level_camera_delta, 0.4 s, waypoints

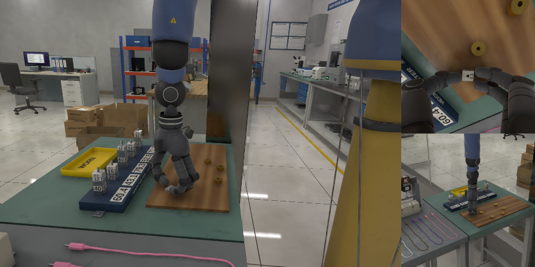R -71 354 602, 0 100 -1, 76 0 -65, 24, tips 0 -24 159, 15 23 160, -15 23 160. Base. Camera 373, 1 31 95, 100 -3 0

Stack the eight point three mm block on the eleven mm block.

R500502500500500500477t500505500i500495500m500493500 B500500500
